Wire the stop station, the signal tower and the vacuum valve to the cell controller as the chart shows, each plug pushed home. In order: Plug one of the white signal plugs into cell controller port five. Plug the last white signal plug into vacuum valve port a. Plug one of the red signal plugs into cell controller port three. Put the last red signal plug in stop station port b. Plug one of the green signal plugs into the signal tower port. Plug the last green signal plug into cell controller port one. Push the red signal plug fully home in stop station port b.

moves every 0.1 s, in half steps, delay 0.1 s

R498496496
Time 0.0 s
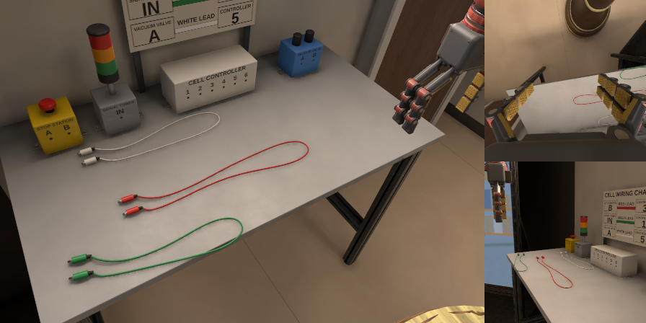C546 R596602387500600500408500461132e582461311

B502499501
B506497502
R500498500 B511494504
B517491506
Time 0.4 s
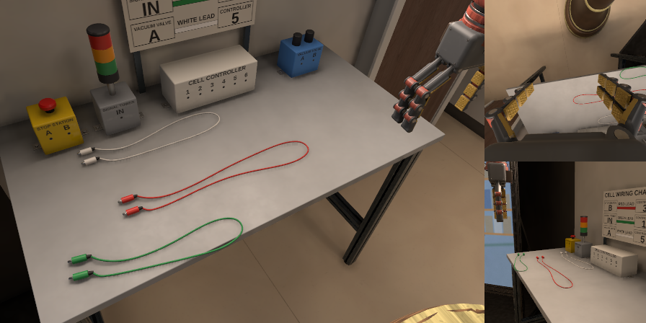C546 R595601390500600500408500460132e582461315

B524489508
R500498500 B529486509
B533484510
B536482512
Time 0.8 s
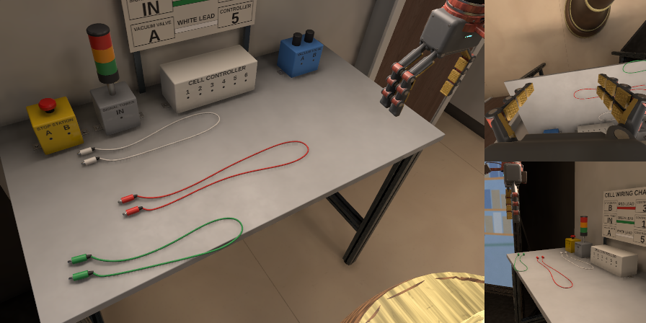C546 R592602404500600500409500458132e581461328

B539481513
B540480514
B541480514
B541480514
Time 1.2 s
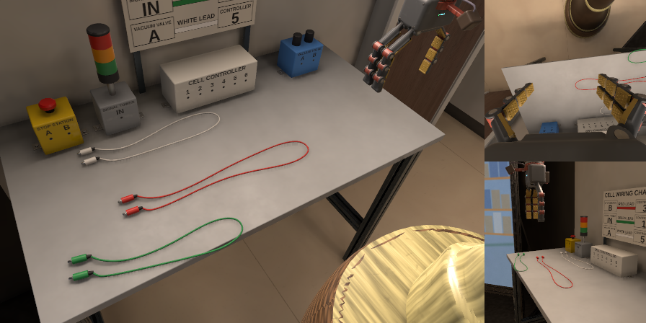C546 R587602423500600500411500454132e579461346

B540480513
B538481512
B535483511
B531485510
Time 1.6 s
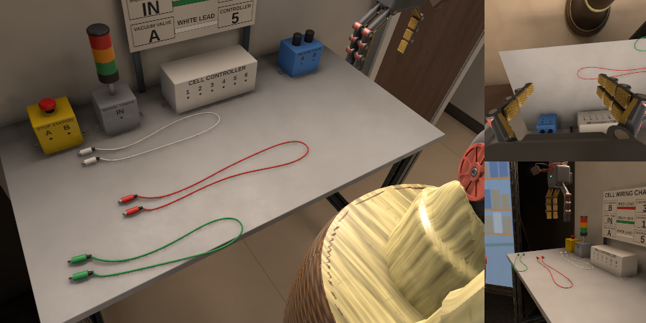C546 R582602441500600500413500451132e576461363

B527487509
B522490508
B516492506
B510495503
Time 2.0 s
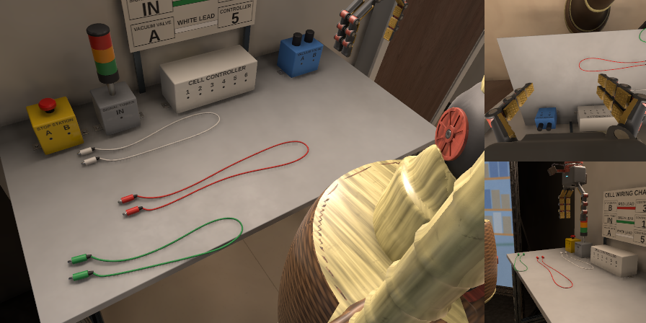C546 R578602451500600500414500449132e574461374

hold
hold
hold
hold
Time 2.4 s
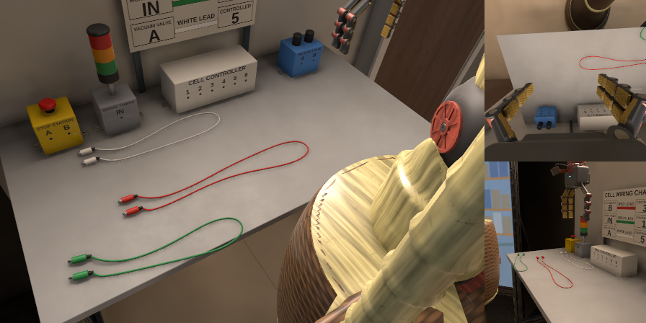C546 R578601452500600500414500449132e574461375

hold
R476506496500494500460
R449512489500486500460
R420520480500478500460
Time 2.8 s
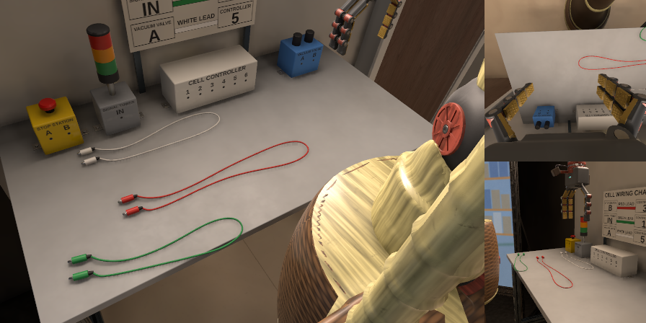C546 R573603452500600499417500445132e572461376

R404524479500474500500
R396528478500472500500
R396528478502472502460
R396530478502470502460
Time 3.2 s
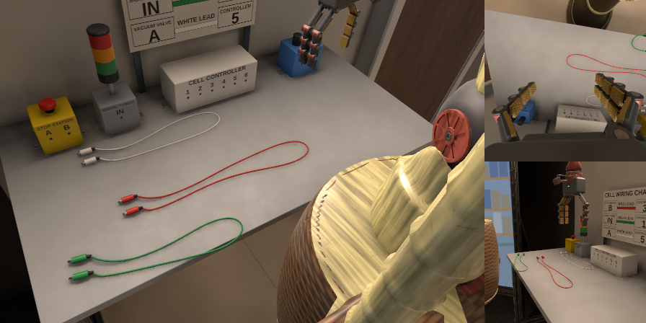C546 R552609448501600500429501430116e563463377

R398528478500470502460
R397528480500472504460
R395528480500472504460
R396528478500470502460
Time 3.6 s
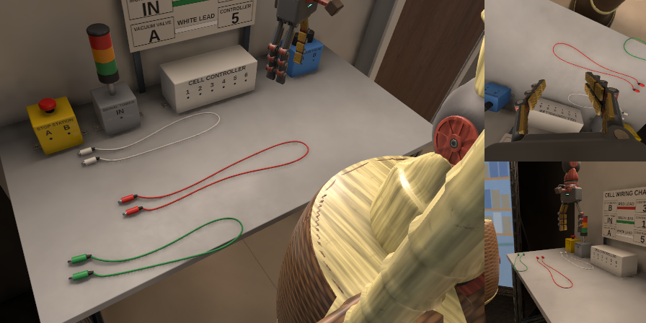C546 R530616444501600500445500416079e552467380

R395528480500470502460
R397530480500472502460
R397528480500472504467
R397528480500470504500
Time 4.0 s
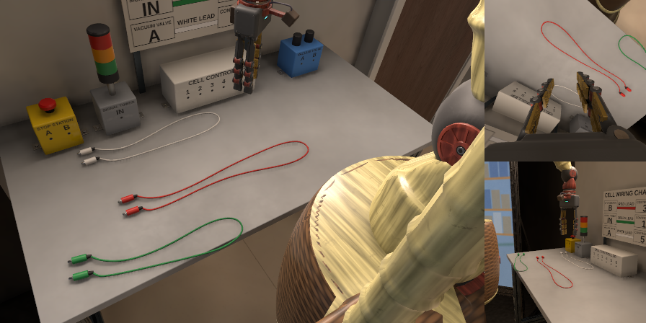C546 R508623440501600500464500407043e539472382

R397528480500470502500
R397530480500472502500
R397530480500472504500
R399528482502470504500
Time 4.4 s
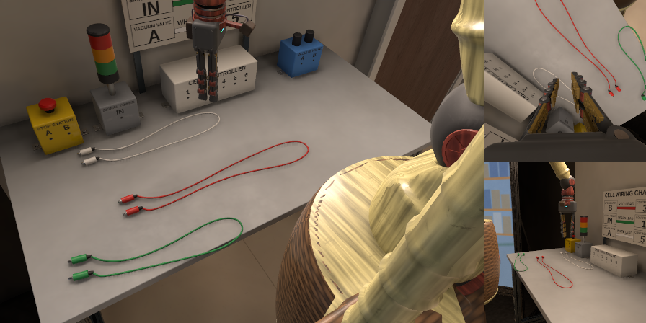C546 R485630436501600499485500401028e526480383

R399526482502470502500
R399528482500472502500
R397528482500472502500
R397528482500470504500
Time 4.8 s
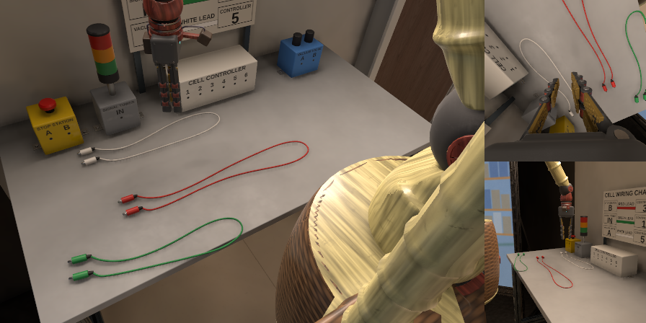C546 R463636433502600500506500400028e512489383

R399528480500470504500
R399528480500472502500
R399528482500472502500
R401534484500470504500
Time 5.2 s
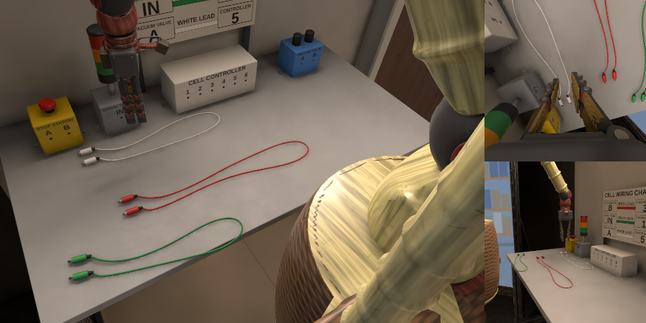C546 R441643429502600500527499404028e499500382

R405540485502470504500
R413552487502472502500
R418562492500474502500
R438564496500480502500
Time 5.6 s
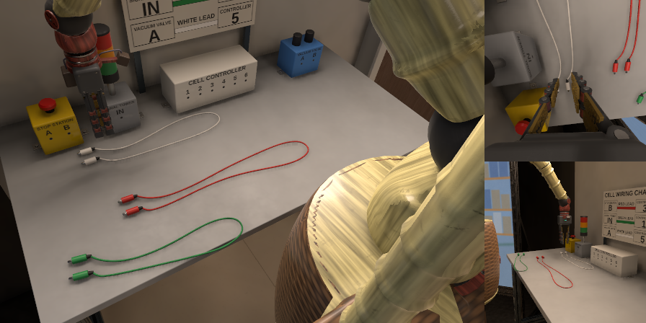C546 R422655427502600500546499411028e487517381

R456556500502488504500
R474538501502494504500
R486520501
R496506500
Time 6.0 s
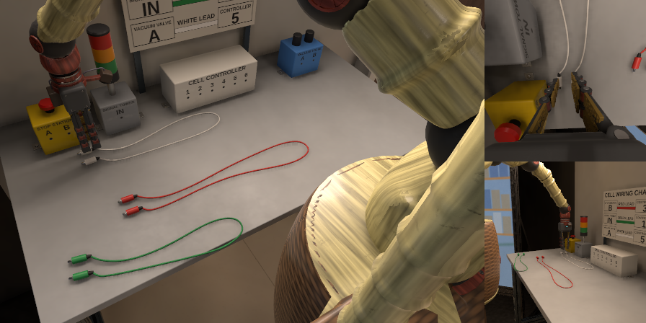C546 R414664427501600500552499414028e483528382

R500502500
R502500500
hold
hold
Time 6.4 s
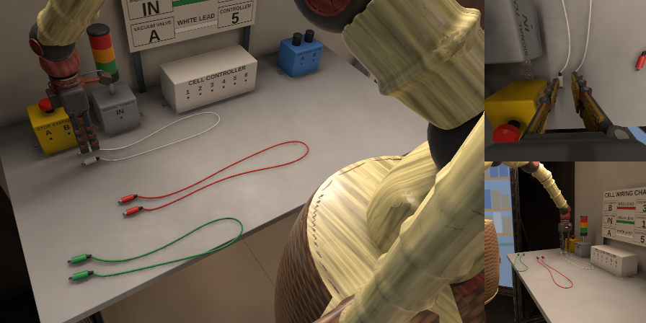C546 R413665427500600500551500414028e482529382

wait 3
R504494498
R506492499
hold
hold
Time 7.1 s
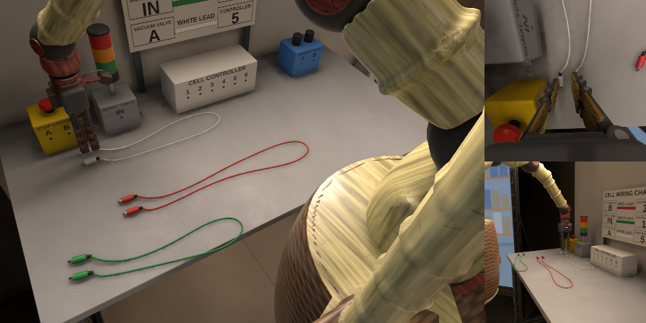C546 R414665427500600500551500414028e483528382

hold
R501510506
R499524512
R501532512
